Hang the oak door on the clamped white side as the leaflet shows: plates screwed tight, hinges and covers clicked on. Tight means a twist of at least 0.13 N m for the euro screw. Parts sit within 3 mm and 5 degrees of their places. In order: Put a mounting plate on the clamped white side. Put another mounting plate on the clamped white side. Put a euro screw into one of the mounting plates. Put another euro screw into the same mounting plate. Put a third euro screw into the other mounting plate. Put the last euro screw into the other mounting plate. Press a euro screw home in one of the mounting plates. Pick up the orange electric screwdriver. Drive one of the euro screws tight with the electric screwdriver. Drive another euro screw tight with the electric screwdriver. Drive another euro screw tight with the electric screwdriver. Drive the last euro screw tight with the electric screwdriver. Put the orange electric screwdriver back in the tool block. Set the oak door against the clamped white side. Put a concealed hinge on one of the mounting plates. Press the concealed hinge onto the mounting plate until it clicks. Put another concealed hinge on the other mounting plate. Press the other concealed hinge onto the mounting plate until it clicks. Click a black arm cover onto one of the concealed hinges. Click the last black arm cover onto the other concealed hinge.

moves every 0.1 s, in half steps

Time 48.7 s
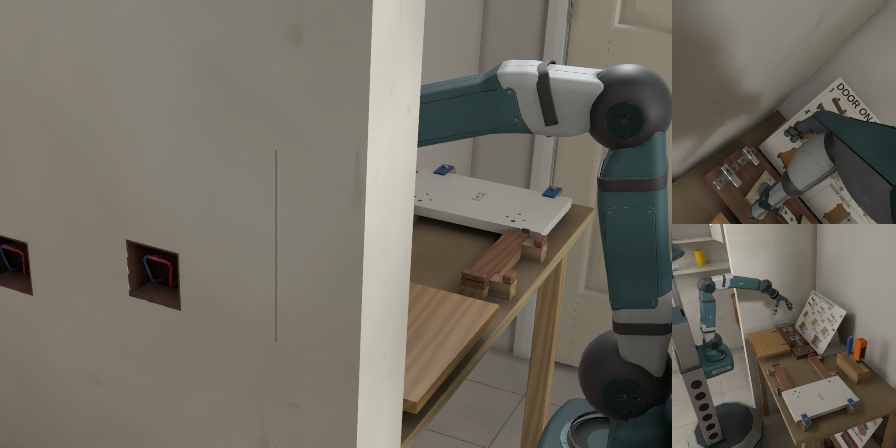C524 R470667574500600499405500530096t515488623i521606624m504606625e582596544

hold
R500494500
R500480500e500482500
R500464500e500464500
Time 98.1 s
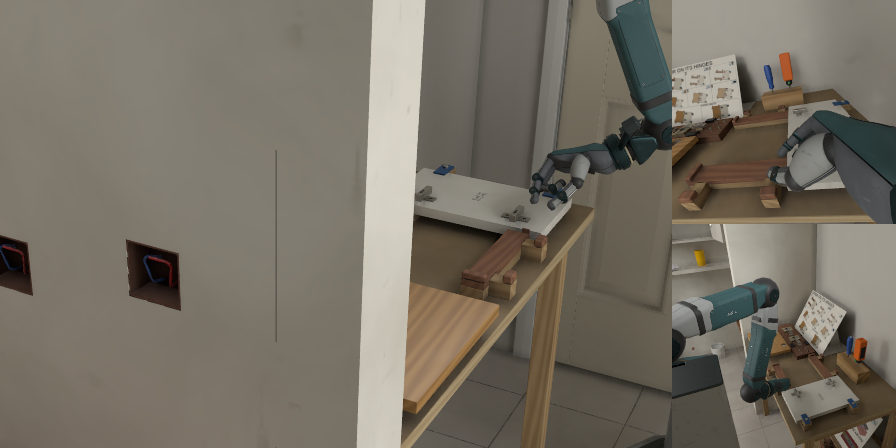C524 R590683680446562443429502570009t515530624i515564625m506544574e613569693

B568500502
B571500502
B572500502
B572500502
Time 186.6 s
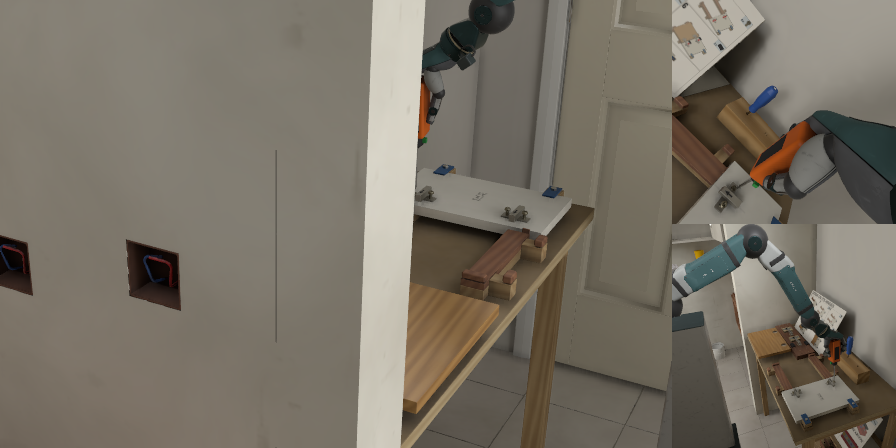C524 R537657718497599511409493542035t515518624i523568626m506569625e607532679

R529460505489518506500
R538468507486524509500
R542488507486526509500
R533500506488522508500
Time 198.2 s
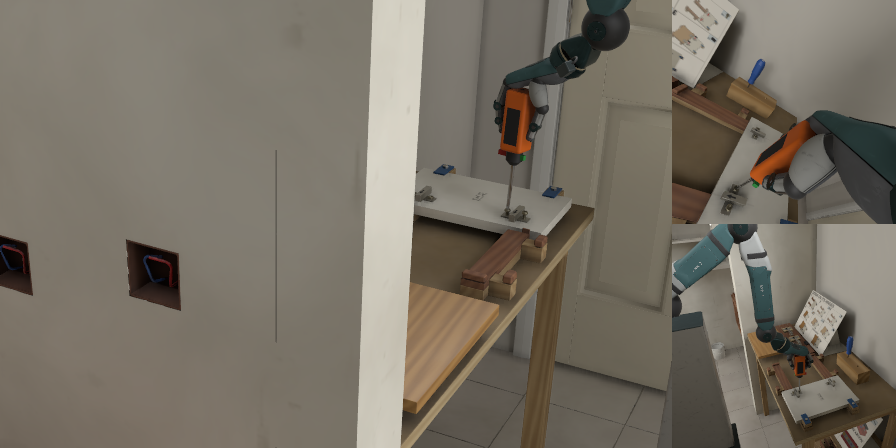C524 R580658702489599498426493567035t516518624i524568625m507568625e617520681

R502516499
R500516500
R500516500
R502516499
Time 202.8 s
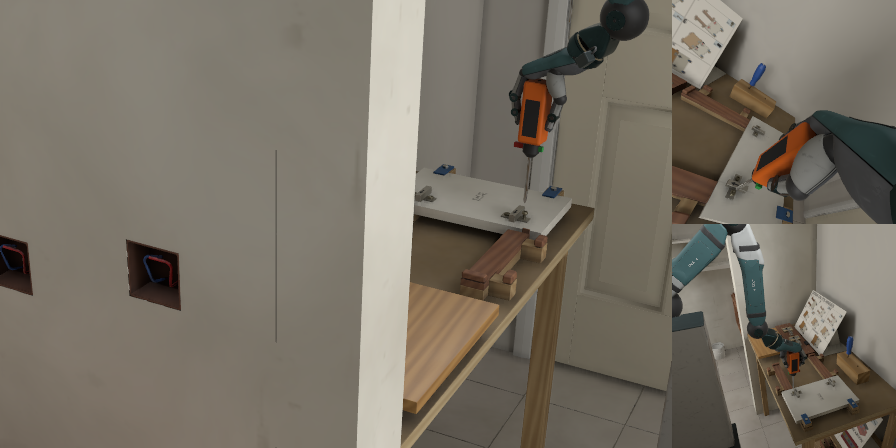C524 R586652698489599499426493567035t509519624i524567625m508570626e621514678

R509508501
hold
hold
R501498502500500500500t507541486
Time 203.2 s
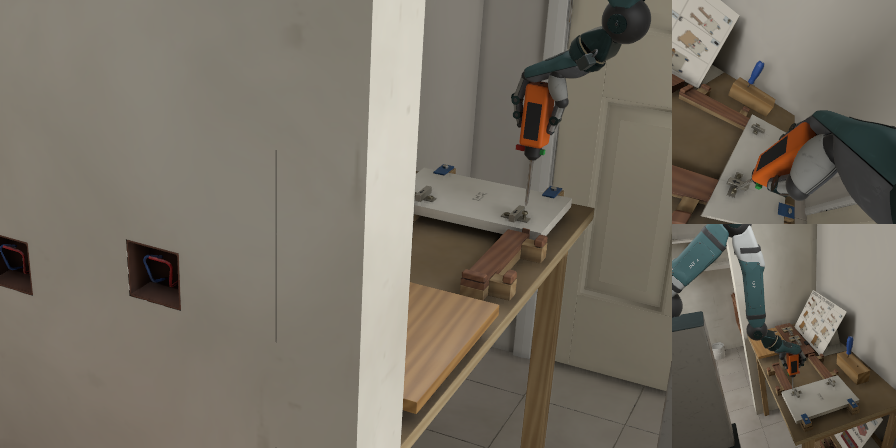C524 R587653698489599498427493568035t509519624i524567625m508570626e621515679

hold
hold
hold
R501500496502498499500
R502504493504496501500
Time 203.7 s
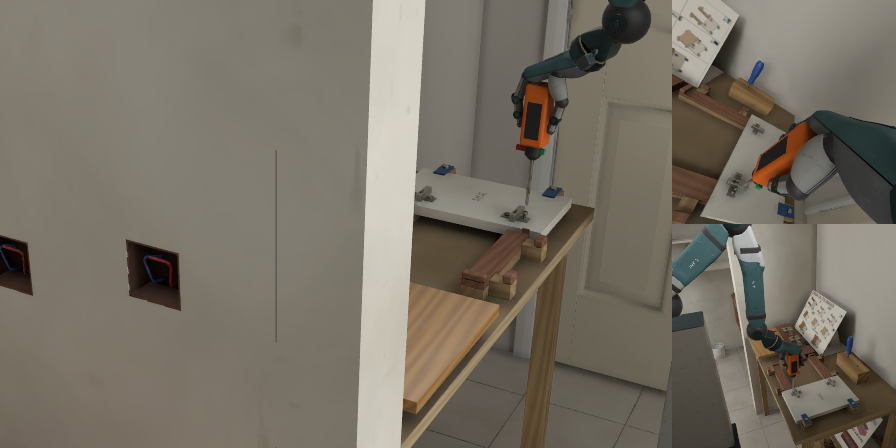C524 R587654698489599499427493568035t508519624i524567625m508571626e621516679

R501506496
R499506498
R500508500t506541486
R500508500
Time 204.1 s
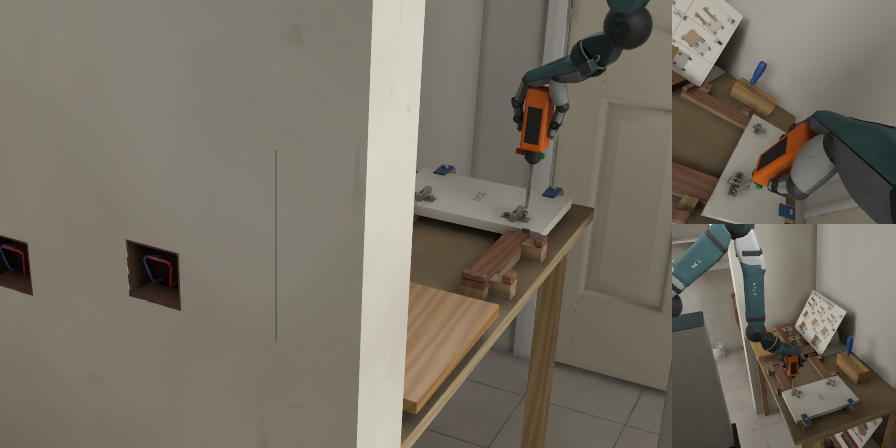C524 R587655697488599500426491567035t508519624i524567625m508571626e619518680

R500508500
R499508498
R501512497500500500500
R502516499
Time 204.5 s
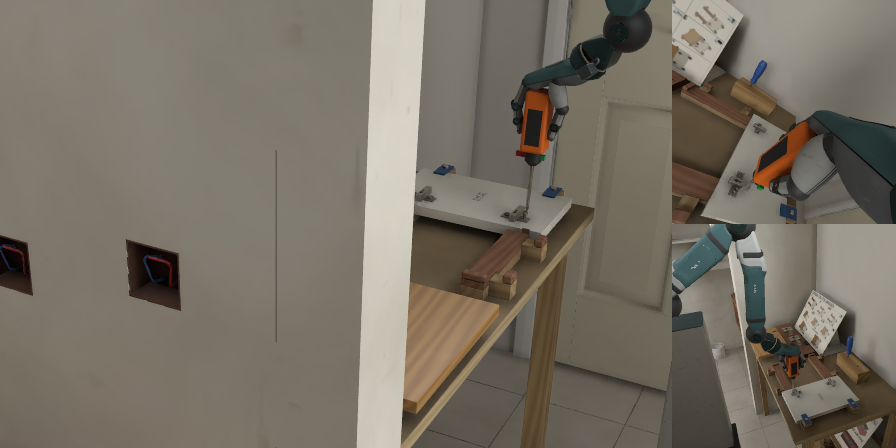C524 R587656697488599500426491566035t506519623i524567625m508571626e618519680

R502518499
R500520500t512541486
hold
hold
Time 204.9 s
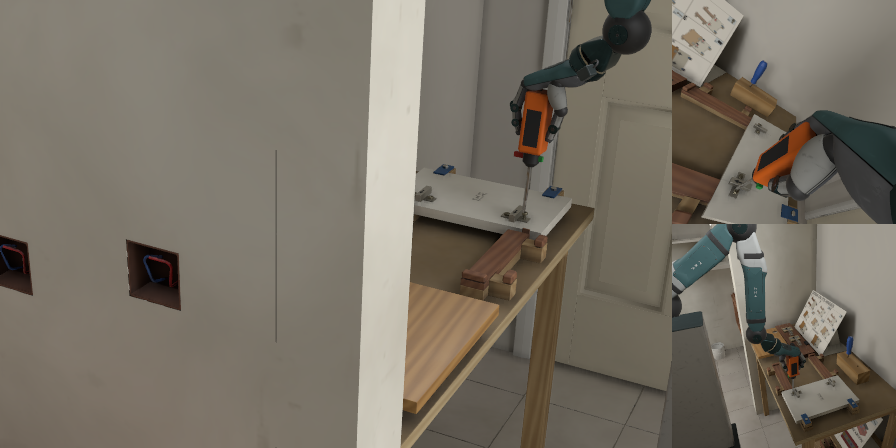C524 R587657697487599500426491567035t508519623i524567625m508571626e618520680

R504520499
hold
R501520496
hold
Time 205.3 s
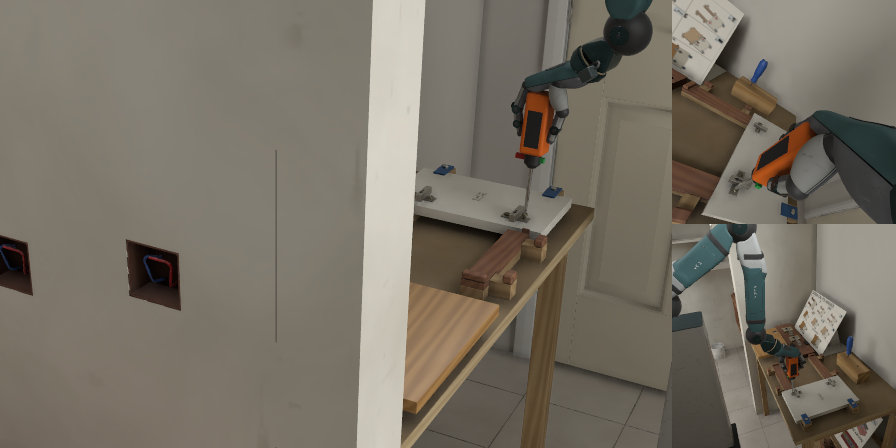C524 R587657697488599500426491566035t509519624i524567625m508571626e618520681

hold
R503518497
hold
R497518499
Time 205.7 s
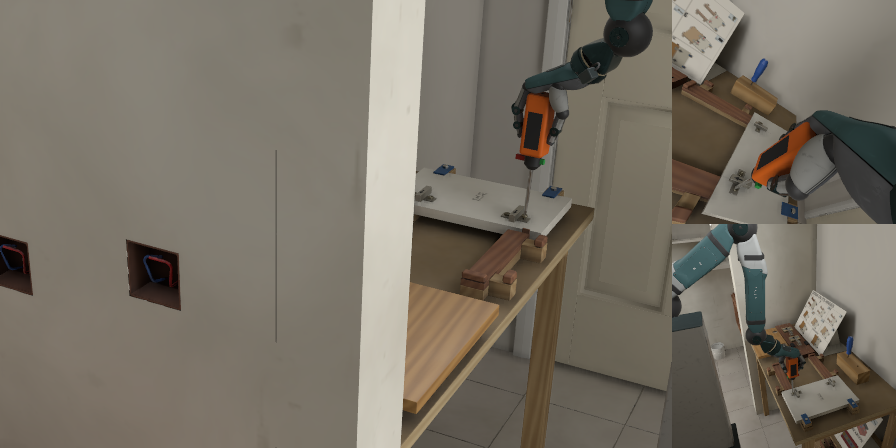C524 R588658697488599500426491566035t510519624i524567625m508570626e617521681

R500518500
hold
R501518496
hold
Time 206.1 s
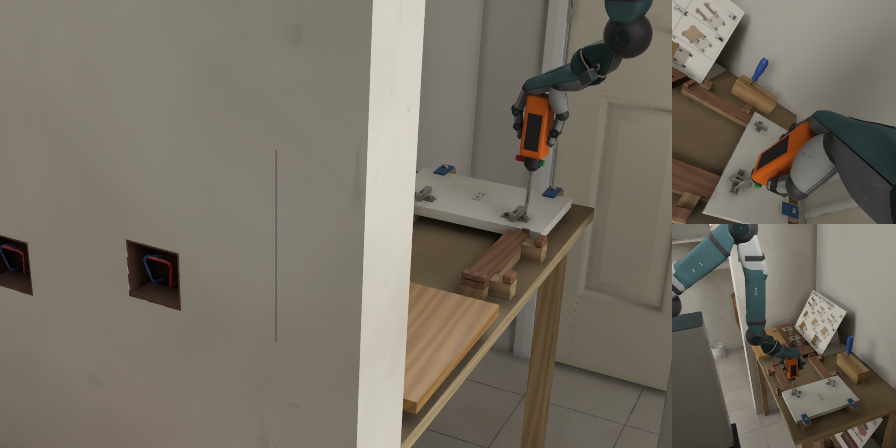C524 R587659697488599500426491566035t510519624i524567625m508570626e617521681

R500516500
R503516497
R501516496
hold
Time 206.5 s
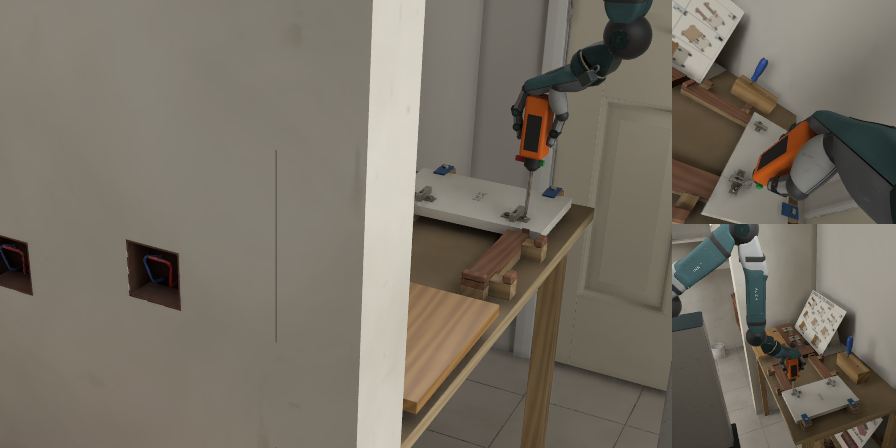C524 R587659698488599501426490566035t509519624i524567625m508571626e617522682

R499518498
R501518496
hold
hold
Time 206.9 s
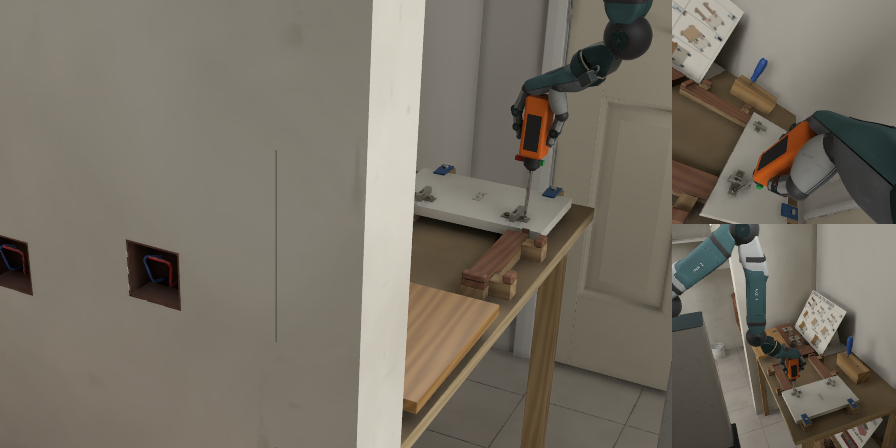C524 R587659698487599501426490566035t509519624i524567625m508571625e617522682

hold
hold
R499512498
hold
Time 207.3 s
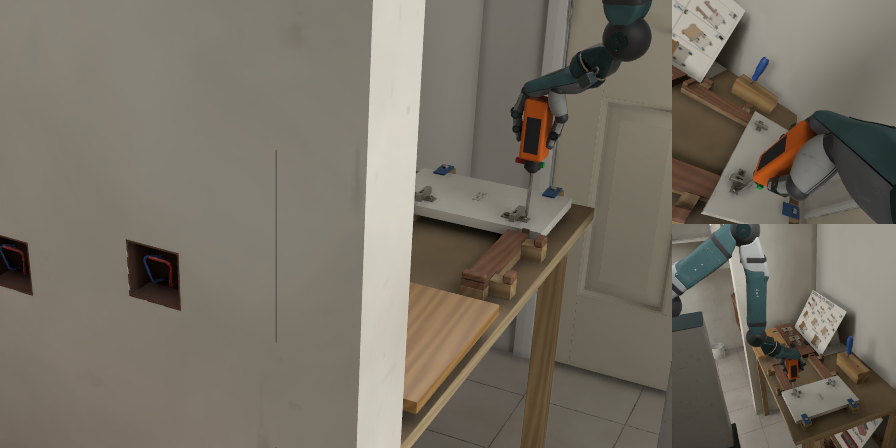C524 R587660698488599501426491566035t509519624i524567625m508570625e616522682

hold
hold
hold
hold
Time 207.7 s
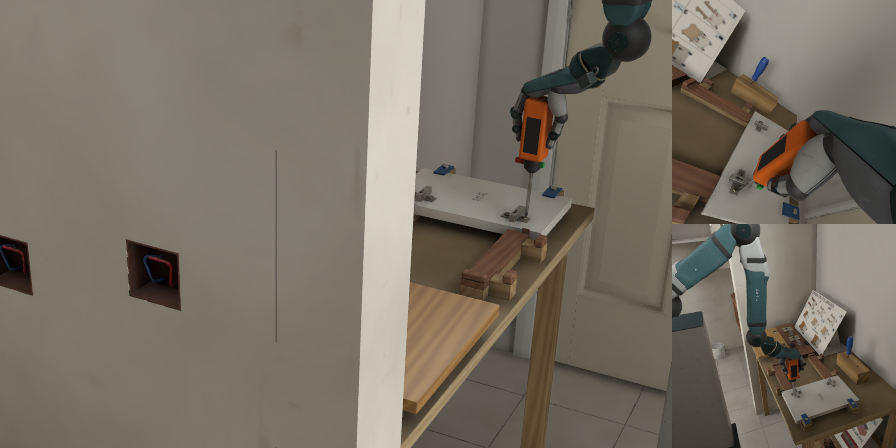C524 R587660698488599501426491566035t509519624i524567625m508570625e616522682

hold
hold
hold
hold
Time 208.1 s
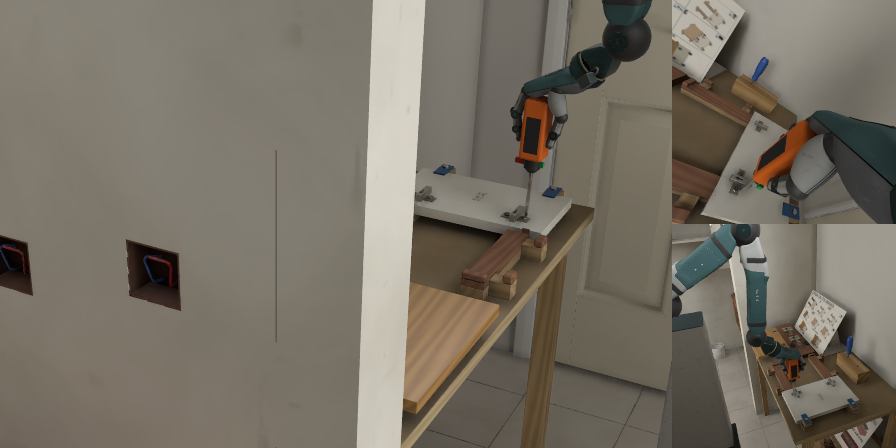C524 R587660698488599501426491566035t509519624i524567625m508570625e616522682

R501512496499500498500
hold
R499512498
R499512498
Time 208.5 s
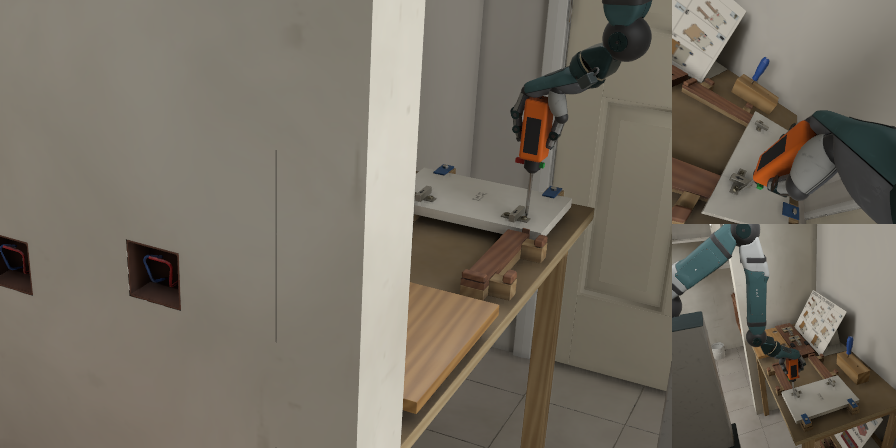C524 R587660698488599501425491566035t509519624i524567625m508570625e616522682

hold
hold
R501514497500500500500
hold
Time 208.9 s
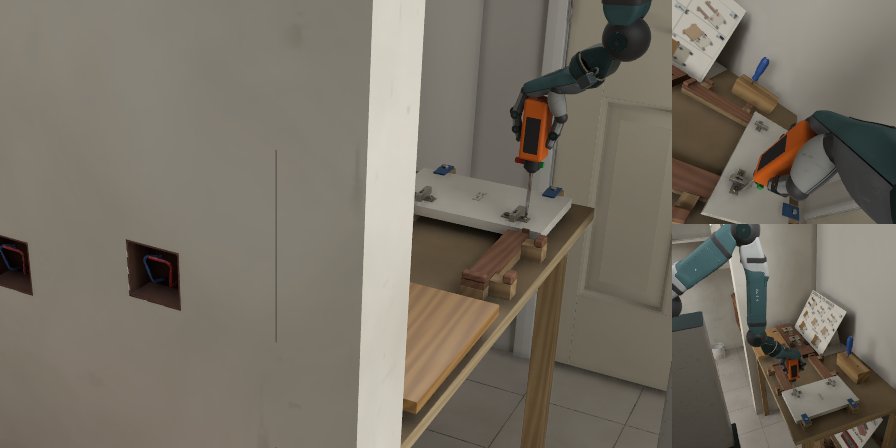C524 R587660698488599501425490566035t509519624i524567625m508570625e616522682

hold
R499514498
hold
hold
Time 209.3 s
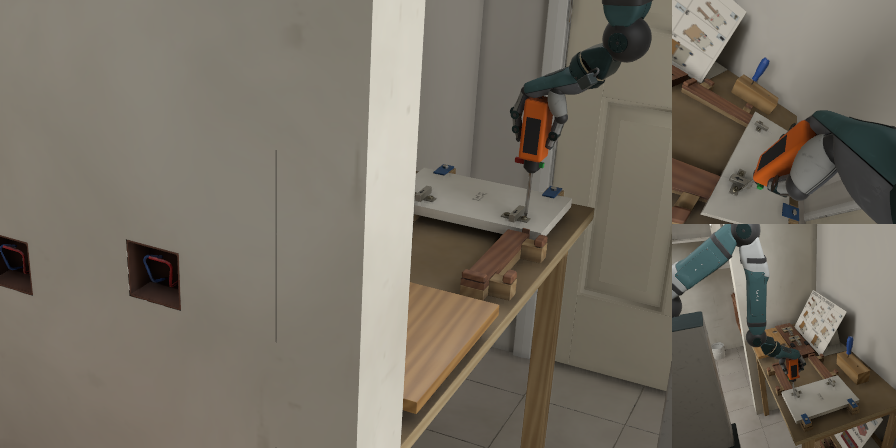C524 R587660698488599501425490566035t509519624i524567625m508570625e616523682

hold
hold
hold
hold
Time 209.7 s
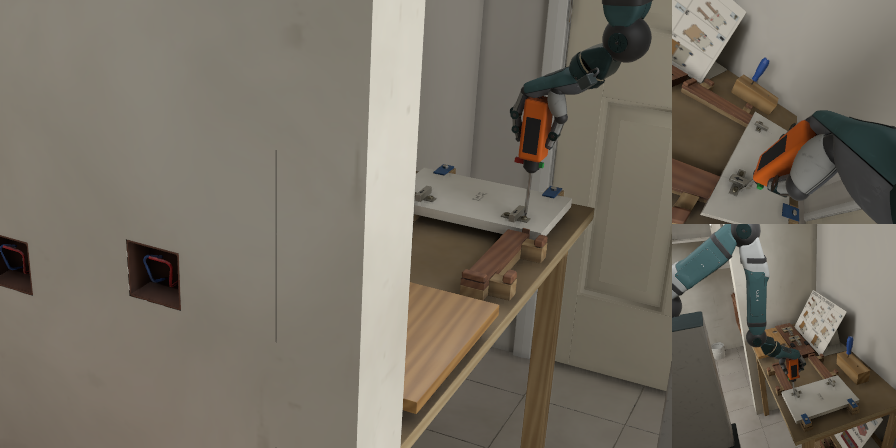C524 R587660698488599501425490566035t509519624i524567625m508570625e616523682

hold
hold
hold
hold
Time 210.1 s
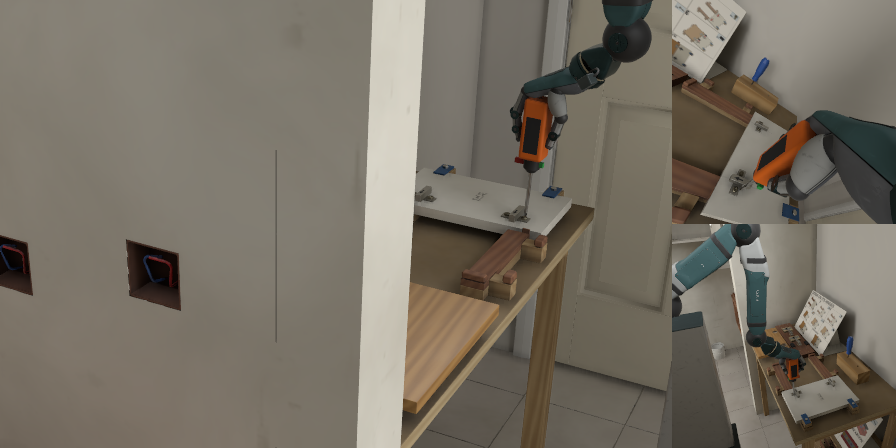C524 R587660698488599501425490566035t509519624i524567625m508570625e616523682

hold
hold
hold
hold
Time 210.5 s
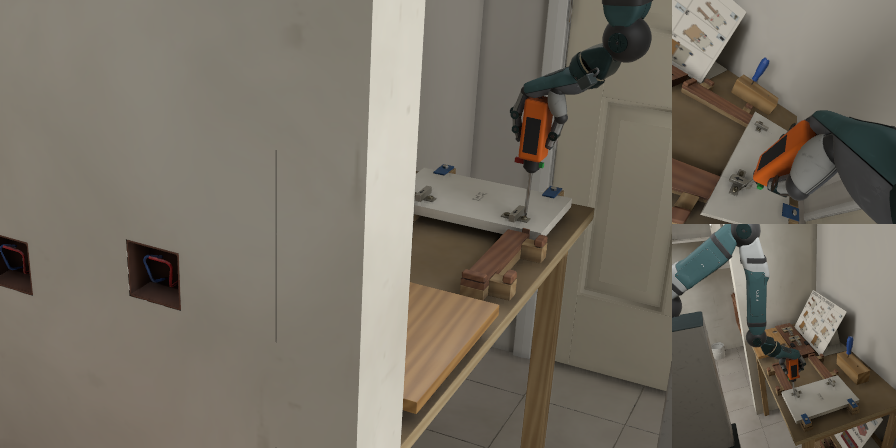C524 R587660698488599501425490566035t509519624i524567625m508570625e616523682

hold
hold
hold
hold
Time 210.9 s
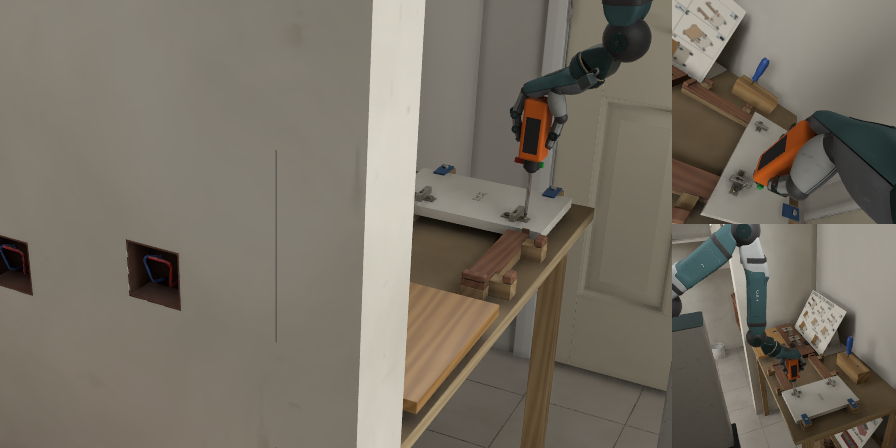C524 R587660698488599501425490566035t509519624i524567625m508570625e616523682

hold
hold
hold
hold
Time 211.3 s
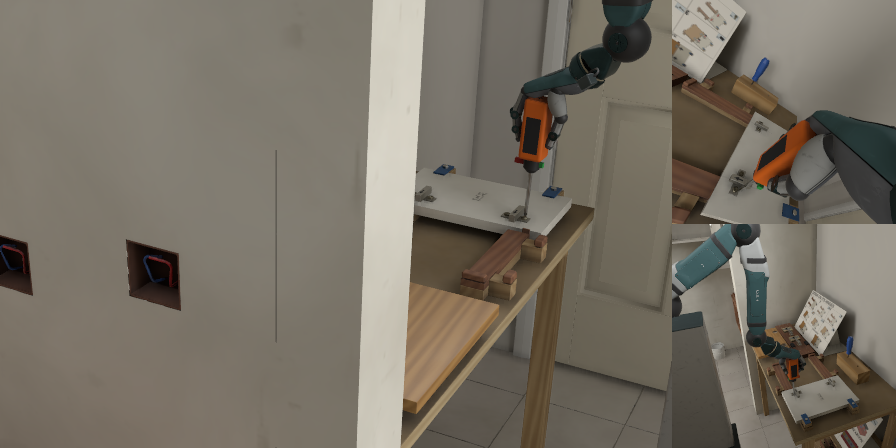C524 R587660698488599501425490566035t509519624i524567625m508570625e616523682

hold
hold
hold
hold
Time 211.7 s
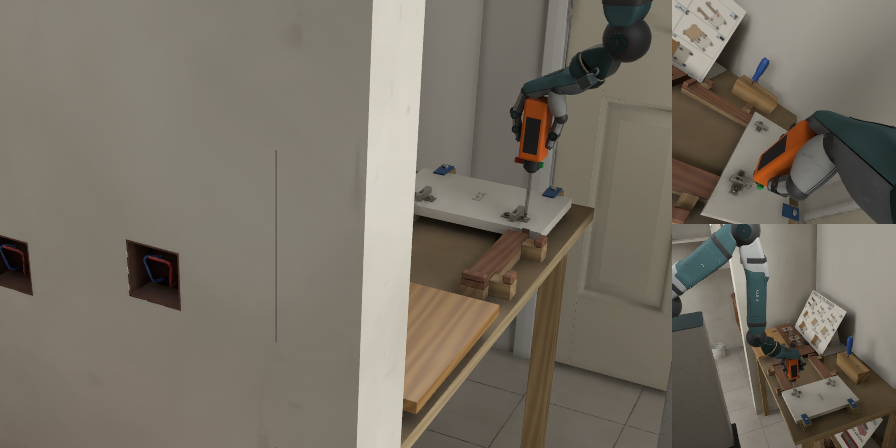C524 R587660698488599501425490566035t509519624i524567625m508570625e616523682

hold
hold
hold
hold
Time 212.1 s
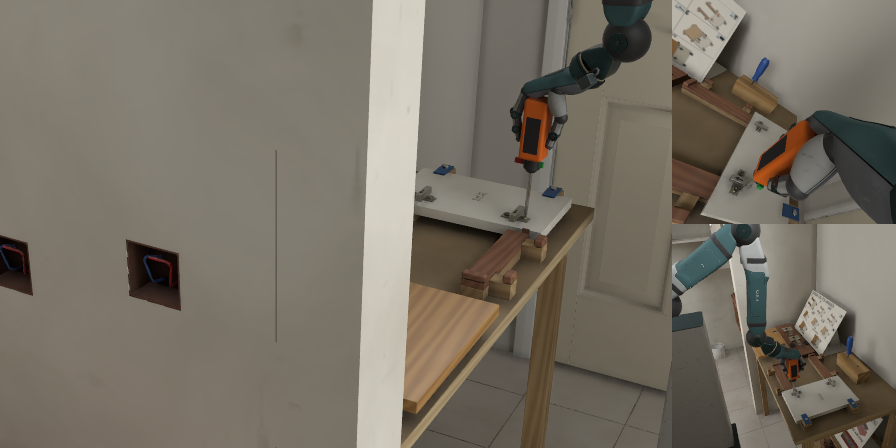C524 R587660698488599501425490566035t509519624i524567625m508570625e616523682

hold
hold
hold
hold
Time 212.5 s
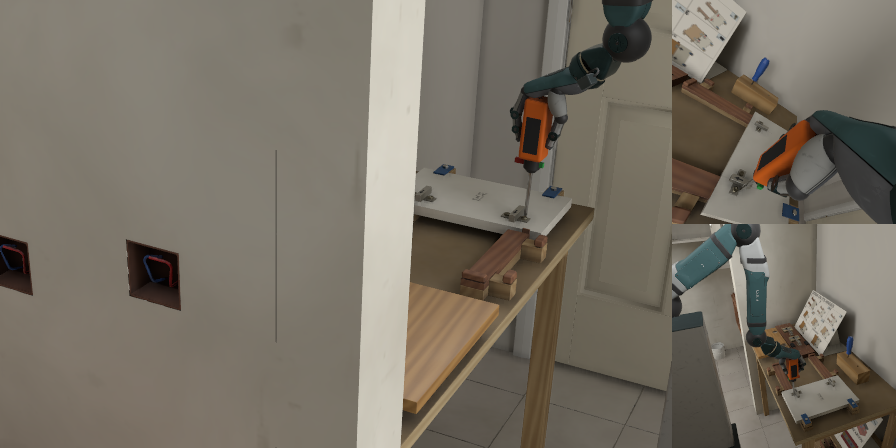C524 R587660698488599501425490566035t509519624i524567625m508570625e616523682

hold
hold
hold
hold
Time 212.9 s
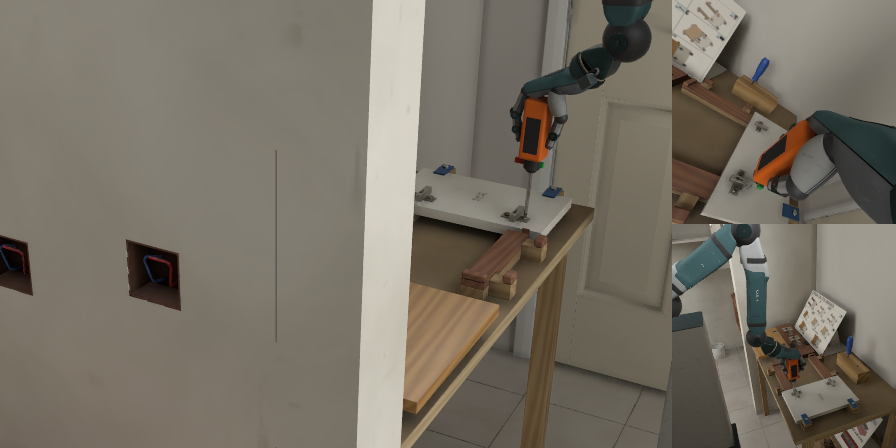C524 R587660698488599501425490566035t509519624i524567625m508570625e616523682

hold
hold
hold
hold
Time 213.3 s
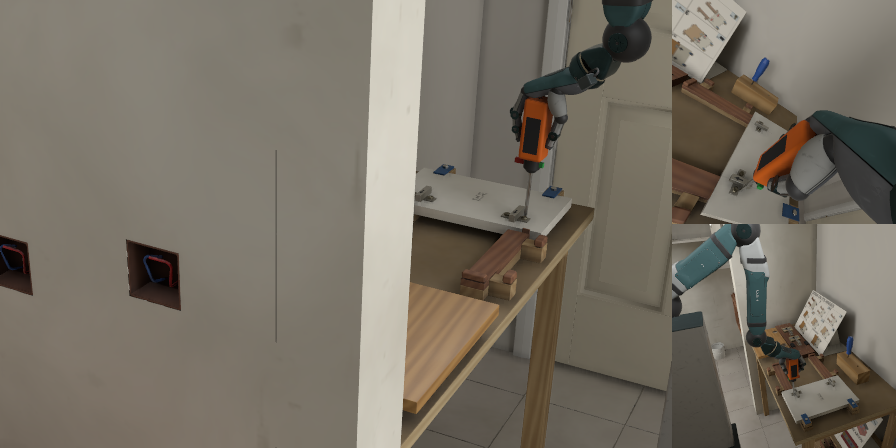C524 R587660698488599501425490566035t509519624i524567625m508570625e616523682

hold
hold
hold
hold
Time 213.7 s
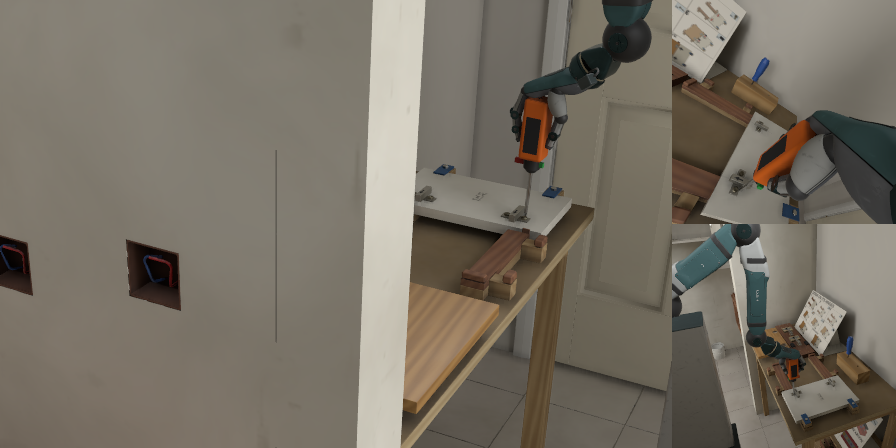C524 R587660698488599501425490566035t509519624i524567625m508570625e616523682

hold
hold
hold
hold
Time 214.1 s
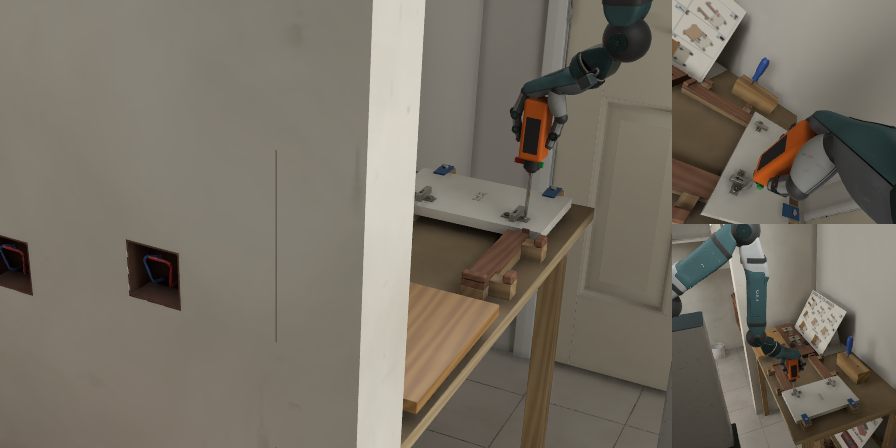C524 R587660698488599501425490566035t509519624i524567625m508570625e616523682

R501504497
R501496497
R499488498
R499480498
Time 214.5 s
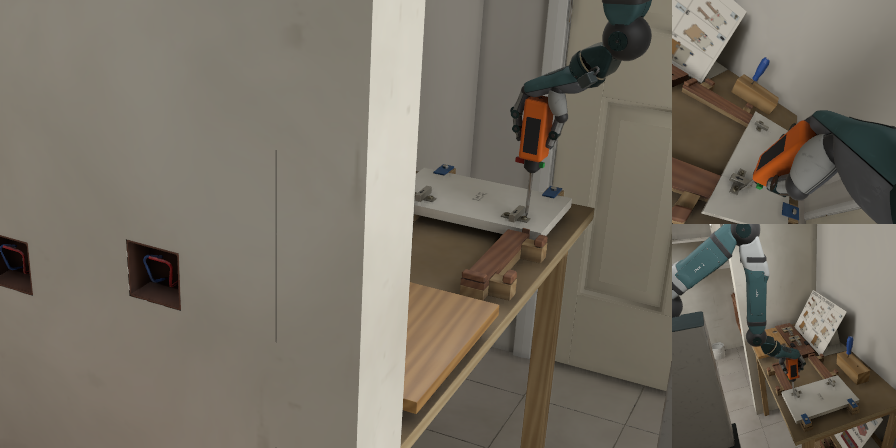C524 R587659698488599501425491566035t510519624i524567625m508570626e617521681

R498478494
R498480494498500501500
R499486496
R499494498
